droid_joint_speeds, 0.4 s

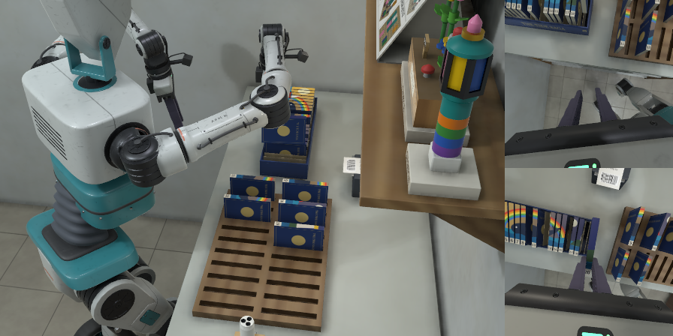R joints 101 17 -92 69 99 -95 97, 545 -90 214, 0 0 -100, -70 -71 0, 14. L joints 112 34 -94 133 98 -79 68, 326 73 208, 18 -10 -98, -52 -86 -1, 32. Torso joints 322. Base. Camera -421 -1214 1191, 49 62 -62, 78 -63 -1

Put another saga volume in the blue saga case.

[-0.18, -0.02, -0.09, -0.01, -0.10, 0.18, 0.09, 1.00, -0.11, -1.03, 0.00, -0.64, -0.21, 0.16, 0.05, 0.75, 0.002, 0.000, 0.000, 0.000]
